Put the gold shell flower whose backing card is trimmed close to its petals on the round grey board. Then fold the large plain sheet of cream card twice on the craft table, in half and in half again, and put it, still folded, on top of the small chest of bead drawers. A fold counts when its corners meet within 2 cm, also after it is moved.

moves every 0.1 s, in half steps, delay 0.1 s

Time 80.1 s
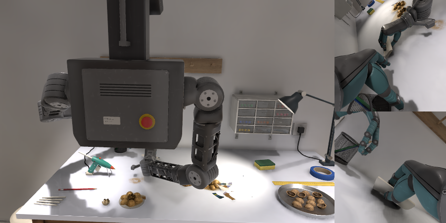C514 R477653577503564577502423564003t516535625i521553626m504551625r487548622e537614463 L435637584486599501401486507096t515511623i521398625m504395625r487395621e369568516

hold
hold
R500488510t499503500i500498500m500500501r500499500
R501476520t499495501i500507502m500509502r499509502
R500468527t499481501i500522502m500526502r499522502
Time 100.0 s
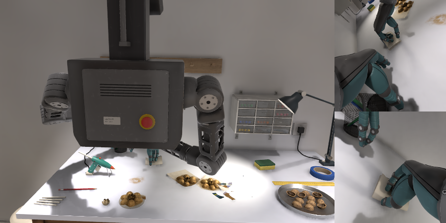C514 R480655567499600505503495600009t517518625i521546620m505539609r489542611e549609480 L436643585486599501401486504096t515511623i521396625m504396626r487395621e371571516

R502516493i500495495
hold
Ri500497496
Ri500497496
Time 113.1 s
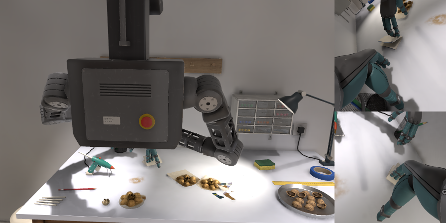C514 R484650549512598487446517582096t515490624i521604625m504605625r487605622e567600485 L436643584486599501401486504096t515511623i521396625m504396626r487395621e371571516

R500522500
R501524498
R503528495
R503530495
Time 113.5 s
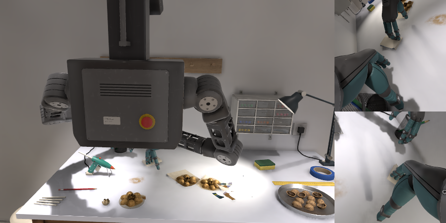C514 R483653550511599489445515582096t515490624i521604625m504603625r487605622e567600485 L436643585486599501401486504096t515511623i521396625m504396626r487395621e371571516

R504530493
Rm500504501
R506528490m500505501
Ri501503499m500506501
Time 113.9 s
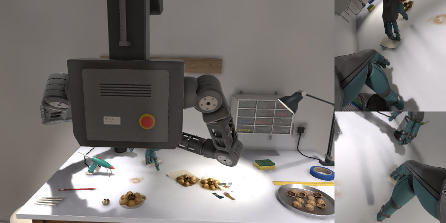C514 R483654551509599492445512583096t515490624i521602625m504601624r487605622e567601484 L436643585486599501401486504096t515511623i521396625m504396626r487395621e371571516

hold
Ri501503499m500507501
Ri501503499
R506524490m500507501
R506518490i501503499m500507501
R506510490m500507501
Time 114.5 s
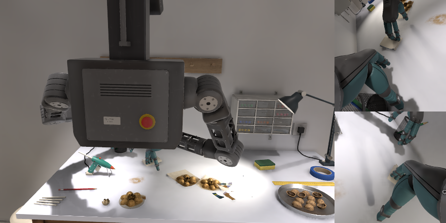C514 R483654550509599492445512583096t515490624i521604625m504603625r487605622e568601483 L436643585486599501401486504096t515511623i521396625m504396626r487395621e371571516

R504502493
R505492495490500494500i501500500
R503480495
R504468493i501498501m499501501
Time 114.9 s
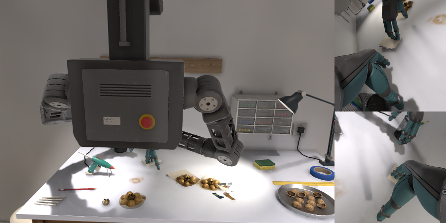C514 R484652549511599490445515582096t515490624i521607624m504609626r487605622e568600484 L436643585486599501401486504096t515511623i521396625m504396626r487395621e371571516

R508458490496500499500i501498501m499499501
R510452489496500501500i500499500m500496500
R508454490495500503500m500496499
R504466493i499500500m501496499
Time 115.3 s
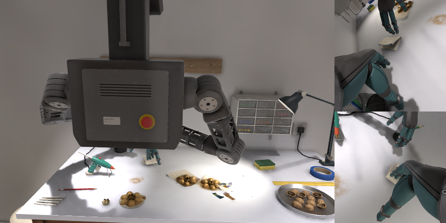C514 R485643547511599487445517582096t515490624i522604625m504607626r487605622e569599485 L436643584486599501401486504096t515511623i521396625m504396626r487395621e371571516

R503484497497500503500
hold
R500500500
hold
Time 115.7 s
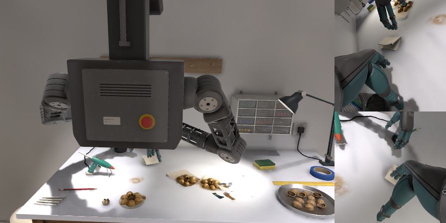C514 R486640547509598485445518582096t515490624i521604625m504604625r487605622e571598485 L436643584486599501401486504096t515511623i521396625m504396626r487395621e371571516

hold
R500502502502508500500t500508501i500495501m500494500r500494500 L506500501500504500500
R501502504504518499500t500514501i500488501m500488500r500488500 L515500501499508502500
R501504506504528499500t500513500i500488500m500488500r500488500 L521502501499512502500
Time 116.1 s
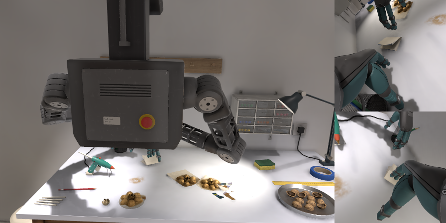C514 R485640547509599486448517584092t515494624i521601626m504601625r487602622e570598485 L436643585486599501401486506096t515511623i521396625m504396626r487395621e371571516

R502504510504532499500t500510500i500490500m500488500r500489500 L523502503500514502500
R500504510506536499500t500511500i500491500m500488500r500488500 L528502503501516504500
R501504512506538499500t500512500i500489500m500488500r500488500 L530500503501518504500
R500504510506540499500t500505500i500490500m500494500r500490500 L536502504501520504500
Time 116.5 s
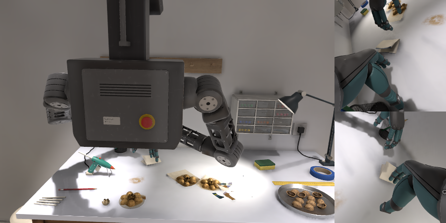C514 R486641549507599487468514594062t515509625i521586626m504585625r487586622e567601483 L441643585484599502403483516096t515511623i521396625m504396626r487395621e376571519

R503504512506540499500t500503500i500496500m500495500r500495500 L534504504501522504500e538492521
R500504510506540499500t500502500i500496500m500497500r500497500e474512496 L534504504501522504500
R503504512506540499500 L528502505501522504500
R502504510506540499500 L524504504501522504500
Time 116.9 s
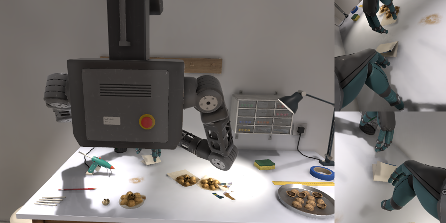C514 R486642551504599489496511599049t515514625i521579626m505578625r487578622e561604482 L448644586482598505406481530096t515511623i521396625m504396626r487395621e384570523

R502504510506540499500t500511499i500493499m500496499 L517504504502522501500
R500504510506540499500t500501500i500500499m499499500 L516504504502522501500
R499504511506540499500i500501500 L516502504502524501500
R500504510506540499500 L518502506501524504500
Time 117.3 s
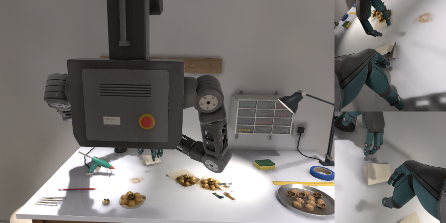C514 R486642553502600492523507597041t515520624i521575625m504576625r487578622e555606481 L451644587482598509412479544096t515511623i521396625m504396626r487395621e391570525

R502504510506538499500m500501500 L516504504501522504500
R502504510506538499500 L517504504502522501500
R500504510506540499500e463504507 L516504504502522501500
R500506510506540499500 L516504506502522501500
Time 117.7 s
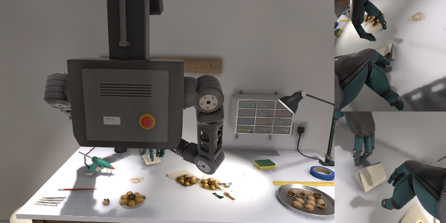C514 R487643556501600496549503587046t515517625i521577626m504577625r487578622e547608481 L455645588482597514421478557096t515511623i521396625m504396626r487395621e398569527

R500504510506540499500 L516504506501522504500
R502506508506540499500 L516504506501522504500
R499506506506540499500 L513504503500522502500
R499506504506540499500 L513504503502518501500
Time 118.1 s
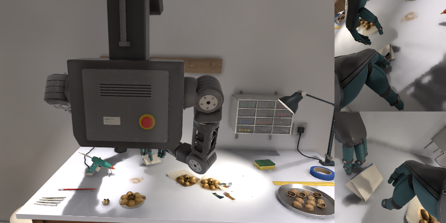C514 R487644558501600499571499570046t515516625i521577626m504577625r487578622e539609482 L458646589482597517431476568096t515511623i521396625m504396626r487395621e405568529

R498508507506536499500 L511504503502516501500
R497530513504526499500 L511502503502514501500
R497552519 L509502504500512502500
R498560515500504500500 L507502502500510502500
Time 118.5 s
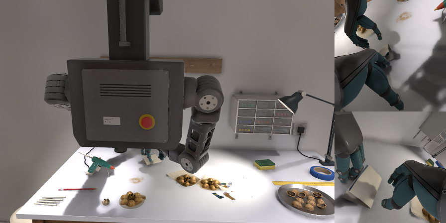C514 R486648560503600502585497553046t515516625i521577626m504577625r487578622e531609483 L460646590484597520439474575096t515511623i521396625m504396626r487395621e411568529

R498548509e495496505 L505502503500508500500
R499528502
hold
R501510498500500498500
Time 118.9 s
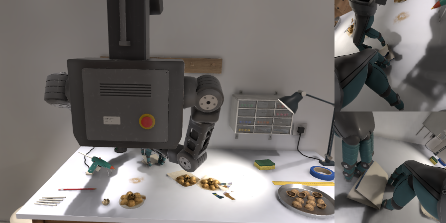C514 R486655562502600502585497553046t513516624i521577626m504577625r487578622e529608484 L461647590485597521442474578096t515511623i521396625m504396626r487395621e415567529

Rt503500500
L500500498
Rt504500500
hold
R501510498498500500500t505500501 L501500498
R501510498495500505500 L504500493
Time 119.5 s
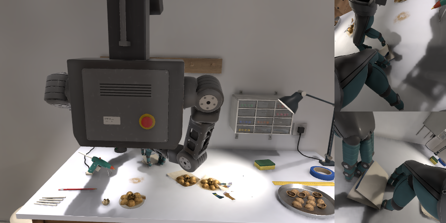C514 R486655562502600502585497553046t513516624i521577626m504577625r487578622e529608484 L461647590485597521442474578096t515511623i521396625m504396626r487395621e414567529

R504510499496500507500t505500501 L506502490
R501510498t504500501 L506502490
Rt499500500i501501500 L506502490
Ri501502500 L506504490
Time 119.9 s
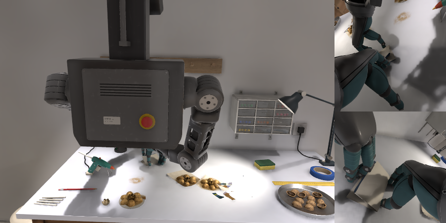C514 R486655562498600500585501552045t518516625i520576625m504576625r487578622e529608483 L462647589485597521442474578096t515511623i521396625m504396626r487395621e413568529

Rt497500499 L506506490m500499499
L506506490
Rt498500500i501502501m500501501 L508506490m499496499
L508506490m499494499
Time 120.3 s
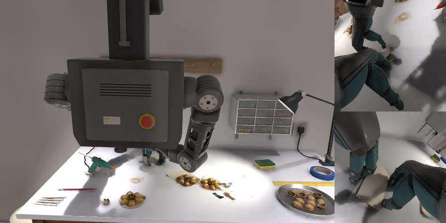C514 R486655562499600500585501552045t515517624i521576625m504577625r487578622e529608483 L463647588485597521442474578096t515511623i521396625m505400626r487395621e412569529

L508504490m499493499
Ri501503501m501502501 L508504490m499492499
Rt501499500 L508504490r500499500
Rt502499500 Lm499491498
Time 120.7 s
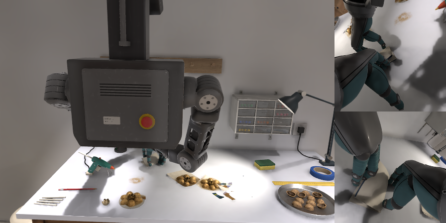C514 R486655562499600501585501552045t513517624i521576625m504577625r487578622e529608483 L464648587484597521442474578096t515511623i521396625m505399626r487396621e412569529

Rt503499500 Lr500498500
Lm498491498r500497500
Rt504499500i502503500 Lm498491498
Rm500502501 Lm498490498r500497499
R501510496498498499500 L508502492r500496499
R499510496500498498500t504499500m499502501 L510502491m499490497
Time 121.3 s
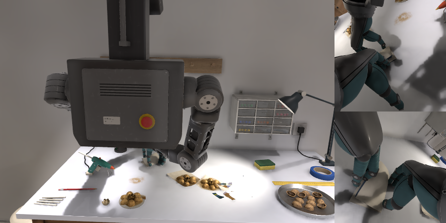C514 R486655562499600500585500552045t513517624i521577625m505577625r487578622e529608483 L464648586484597521442474577096t515511623i521396625m504398626r487397622e411569529

L510502489m499490497r500496499
R500510498500500500500t504498501 Lm499490497
Rt505498501 L510502489m499489498
Rt505498501 L510504489r501495498
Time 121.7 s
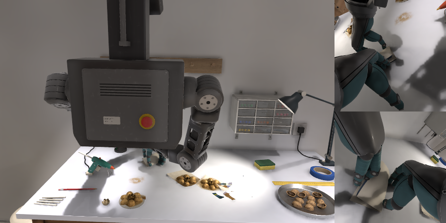C514 R486655562501600501585499552045t513517624i521578625m504578625r487578622e529608483 L464648586484596521442474577096t515511623i521396625m504397625r487397622e411569528

Rt506497501m499501501 L510504489
Lm500489497r501494498
hold
Lr501493498
Rt507497501
hold
Rt507496501 L505502495r500492498
L500502500
Rt508496500 L499500502
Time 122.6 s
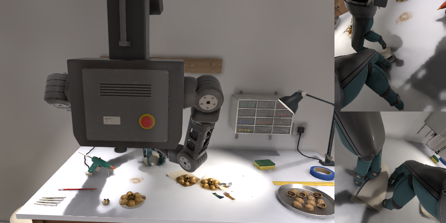C514 R486655562500600500585500552045t514517624i521578625m504577626r487578622e529608483 L464648586484596521442474577096t515511623i521396625m504395625r488396622e411569528

Rm500502500 L497498505r500494498
L496498507m499493499
L494498510m499494499r500497499
Rt505496501i500501501 L490496511m499496499r500501500
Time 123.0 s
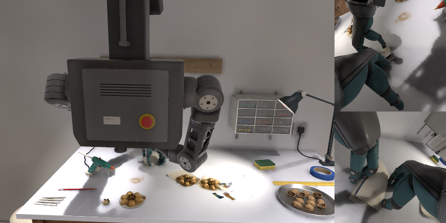C514 R486655562500600501585499552046t517517624i521578625m504577625r487578622e529608483 L463647588485597521442474577096t515511623i521396625m504391624r487390620e412569529

R500510498 L488494511m499498499r500505501
Rt502496501i500501500m501501501 L483494508m499500500r500506502
Rt501497501 L482496502m500505501
Rt500497500m500499500 L481498497m501506502
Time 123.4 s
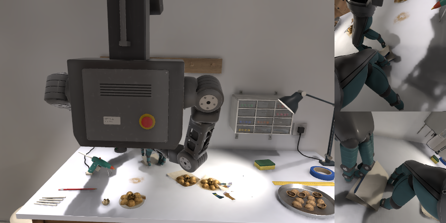C514 R486655562500600501585499552048t519515625i521577626m504579625r487578622e529608483 L461647590485597521442474578096t515511623i521396625m503388624r487393621e413568529

Rt499498500i500499500m500499500 L486498493m501506501
Rt498498500
Rt497503500i499498500r500495500
Rt497508499i499496499m500497499
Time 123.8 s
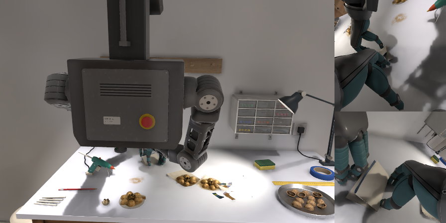C514 R486655562500600501585500552048t518515625i522578626m504578625r487578622e529608484 L458646589485597521442474578096t515511624i521396625m504395625r487395622e409568529

Rt498512498i499494499m500496499
Rt498510499r500497500 L500502498
Rt498506499i500498500m500498500r500497500
Rm500498500r500497500 L502502500
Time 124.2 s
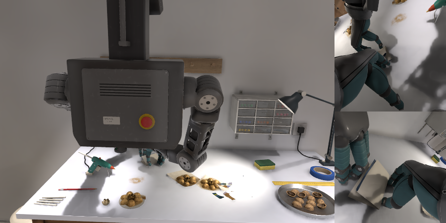C514 R485655562500600501585500552037t517522624i521573625m504575624r487573622e529608484 L458646589485597521442474578096t515511624i521396625m504396625r487395622e409568529

Rt499500500r500497500
Rm500499501 L501502498
Rt499499501
Ri500501501
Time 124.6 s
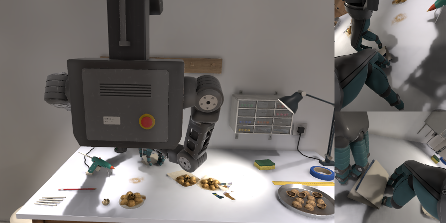C514 R485655562500600501585500552035t516523623i521572625m504573625r487569622e529608483 L458646589485597521442474578096t515511624i521396625m504396625r487395622e410568529

Rr500499500
hold
Ri500499500m500499500r500498500 L497500497498500499500
Rt499500500 L497500495493500496500
L494502493490500494500
L494502491490500494500
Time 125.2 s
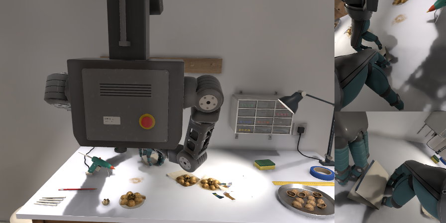C514 R485655562500600501585499552035t516522624i521572625m504571625r488567622e529608484 L458646589486597518442478578096t515511624i521396625m504396625r487395622e410568529

L493502489492500494500
L494500491492500492500
L494500491490500492500
L494500493490500494500
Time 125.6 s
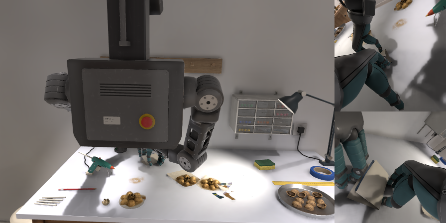C514 R486655562500600501585499552034t516522624i521572625m504571625r488567622e529608484 L457646587491599512441485579096t515511624i521396625m504396625r487395622e410569529

L498502490490500494500
L499502488492500494500
L504500484
L507500480498500499500e475502500
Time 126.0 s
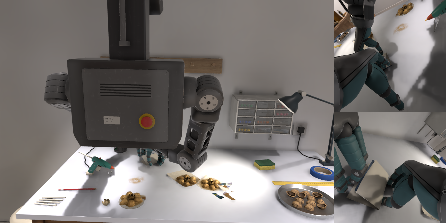C514 R486655562500600501585499552034t516522624i521572625m504571625r488567622e529608484 L456646585495600507441492580096t515511624i521396625m504396625r487395622e411569529

L510500481e479502499
L507502486
L508506490
L506508490
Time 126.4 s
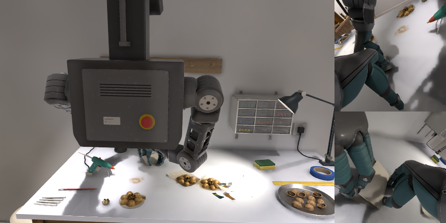C514 R486655562500600501585499552034t516522624i521572625m504571625r488567622e529608484 L458646582496600506441493580096t515511624i521396625m504396625r487395622e408570528

L504510493m500498500
L503512495r500498499
L501514498m500496500
L501516498r500497499
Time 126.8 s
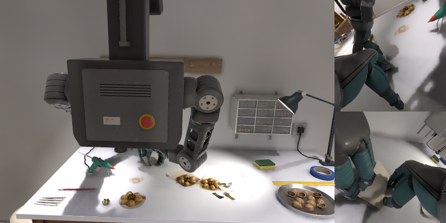C514 R486655562500600501585499552034t515522624i521572625m504571625r488567622e529608484 L458648582496600506440493580096t515511624i521396625m504398625r488397622e408571528

L501516498m500495500
L503516497m500495499r500497499
L503512495m499494499r499496499
L505510495
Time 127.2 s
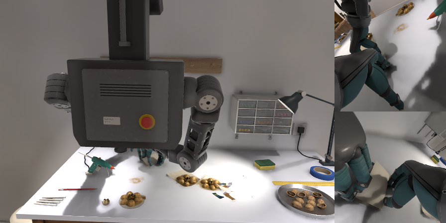C514 R486655562500600501585499552034t514523624i521572625m504571625r488567622e529608484 L458650582496600505440493580096t515511624i521396625m504398626r488396622e410571528

L506508492m499494499
L508506492
L510504489
Lm499494499r500496499
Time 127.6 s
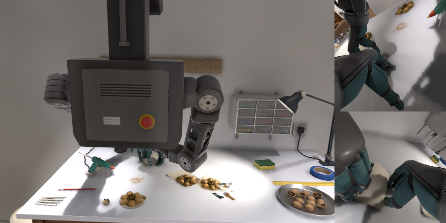C514 R486655562500600501585499552034t513523624i521572625m504571625r488567622e529608483 L458652582496600506440493580096t515511624i521396625m504397626r488396622e411572527

L508502492m499493498
hold
Lr499495499
Lm499492499
hold
L506502492
L508502492
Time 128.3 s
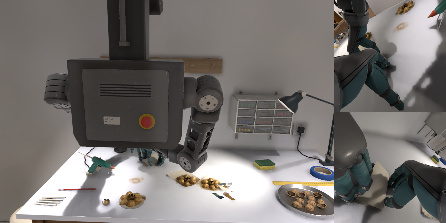C514 R486655562500600501585499552033t512523624i520572625m504571625r488567622e529608483 L458652581496600506440493580096t515511623i521396625m504396625r488395622e410572527

L510502489
hold
L510502489m500493498
hold
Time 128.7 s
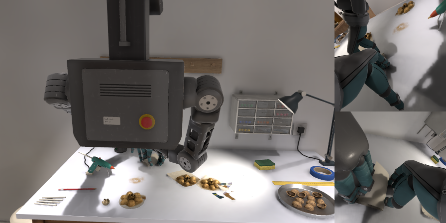C514 R486655562500600501585499552033t512523624i520572625m504571625r488567622e529608483 L459652581496600506440493580096t515511623i521396625m504396626r488395622e409572527

L510502491
hold
hold
hold
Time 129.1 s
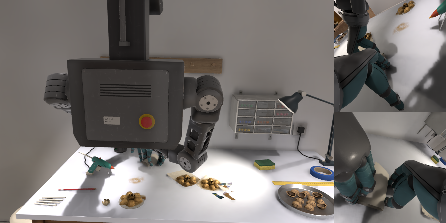C514 R486655562500600501585499552033t511523624i520572625m504571625r488567622e529608483 L459652580496600506440493580096t515511623i521396625m504395625r488395622e409572527

L508502492m499494499r498496499
hold
L508502490
L508500492
L510500489
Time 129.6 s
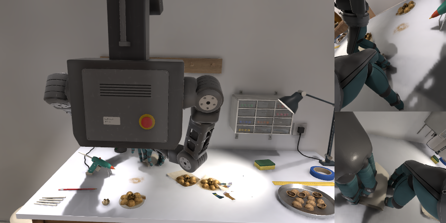C514 R486655562500600501585499552033t511523624i520572625m504571625r488567622e529608483 L460652580496600506440493580096t515511623i521396625m504395625r488395622e408573527

Lm500495499r498496498
hold
hold
L508504492m500496499
hold
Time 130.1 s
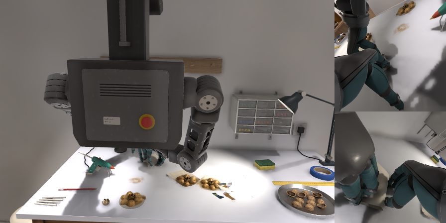C514 R486655562500600501585499552033t511523624i520572625m504571625r488567622e529608483 L460652579496600506440493580096t515511623i521396625m503395625r487395621e408573527

L510502489
Lm501496499
L508502492r499495499
hold
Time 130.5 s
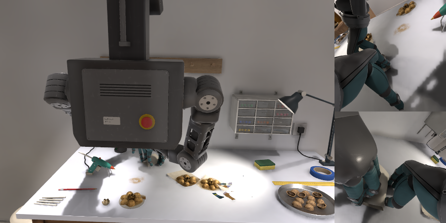C514 R486655562500600501585499552033t511523623i520572625m504571625r488567622e529608483 L461652578496600506440493580096t515511623i521396625m504395625r487396621e407573527

L503502497
L499502502r498495499
L496502507
L493502512
L491500515m501498500
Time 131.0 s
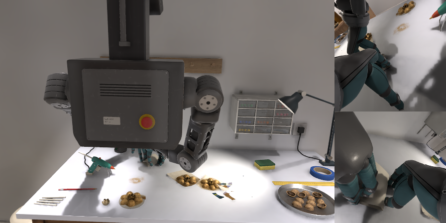C514 R486655562500600501585499552033t512523624i521572625m504571625r488567622e529608483 L459652580496600505440493580096t515511623i521396625m504393625r487394621e408573527

L489498515
L488494517m500500501r499497500
L487492522502500501500r499499500
L490490525505500505500m499503500r500501500
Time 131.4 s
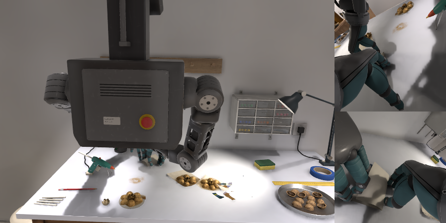C514 R486655562500600501585499552033t513523624i521572625m504571625r488567622e529608483 L457651583496600505441493580096t515511623i521396625m505392625r486391621e412571528

L494488526510500508500r501503501
L502484526513500509500r501503501
L506484525515500511500m500501500
L511486520515500513500r501502500
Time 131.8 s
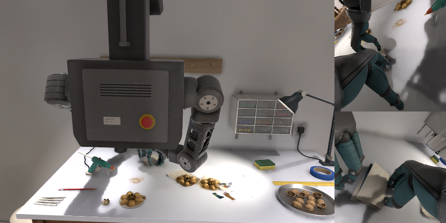C514 R486655562500600501585499552034t513523624i521572625m504571625r488567622e529608484 L457648589491599512441485579096t515511623i521396625m504395625r487394622e415568529

L514488513515500513500
L510494506510500508500
L504498501
hold
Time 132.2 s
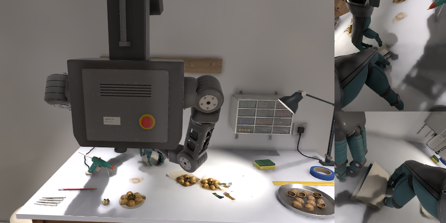C514 R486655562500600501585499552034t513523624i521572625m504571625r488567622e529608484 L459646592484597521443474578096t515511623i521396625m504396625r488396622e414567530

hold
hold
hold
L498500499
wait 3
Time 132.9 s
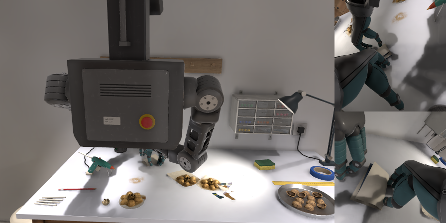C514 R486655562500600501585499552034t513523624i521572625m504571625r488567622e529608484 L458646592484597521443474578096t515511623i521396625m504396625r488396622e414567530

L503504503498500499500
L508508508495500495500
L513508509493500496500
L511506503495500495500
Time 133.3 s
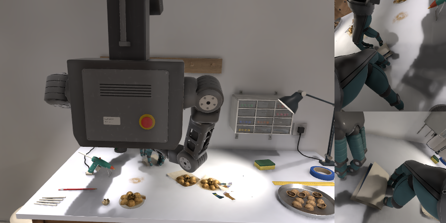C514 R486655562500600501585499552034t513523624i521572625m504571625r488567622e529608483 L460647593487597518442477578096t515511623i521396625m504396625r488396622e418566530

Le558486494
hold
hold
hold
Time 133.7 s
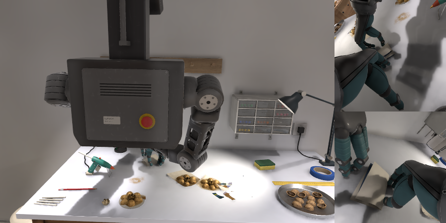C514 R486655562500600501585499552034t514523624i521572625m504571625r488567622e529608483 L461648593488598516442480579096t515511623i521396625m504396625r488396622e430564528

hold
L501500498498494500500e492504500
L503502497498490500500e477508499
L503502497498486499500
L503502497500484498500
